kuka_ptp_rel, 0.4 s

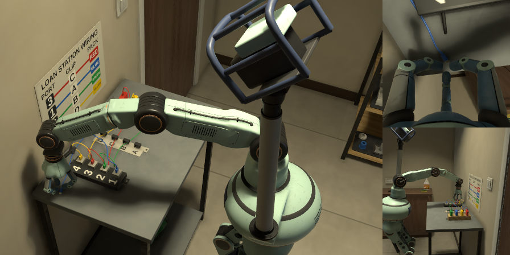R joints -19 65 45 2 64 -123, 628 243 30, -3 7 -100, -78 62 6, 15, tips 0 -16 132, 14 8 132, -14 8 133. Torso joints 290. Base. Camera -125 1119 1435, 22 -68 -70, -93 -36 5

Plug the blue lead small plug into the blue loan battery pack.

PTP_REL {A1 1.08, A2 0.69, A3 -0.99, A4 3.87, A5 0.86, A6 -23.25}
GRIP(15.6)
